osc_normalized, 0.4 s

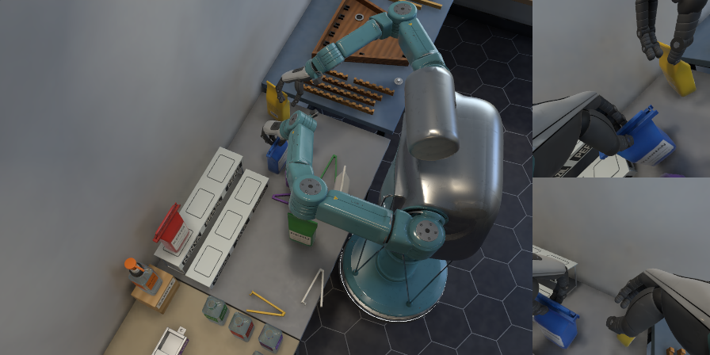R 509 -252 212, 12 43 -89, 97 -26 0, 27, tips 16 25 124, 21 68 126, 4 68 126. L 523 -114 163, 0 1 -100, -96 28 0, 11, tips 15 -33 124, 21 -58 125, 4 -59 125. Base. Camera 275 738 1641, 15 -43 -89, -97 -21 -6

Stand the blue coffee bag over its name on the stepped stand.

[0.000, 0.000, 0.000, 0.000, 0.000, 0.000, 0.42, 0.000, 0.000, 0.000, 0.000, 0.000, 0.000, 0.000, 0.000, 0.000, 0.016, 0.044, 0.196, 0.000, 0.000, 0.000, 1.00, 0.000, 0.000, 0.000, 0.000, 0.000, 0.000, 0.000, 0.000, 0.000, 0.000, 0.000, 0.000]
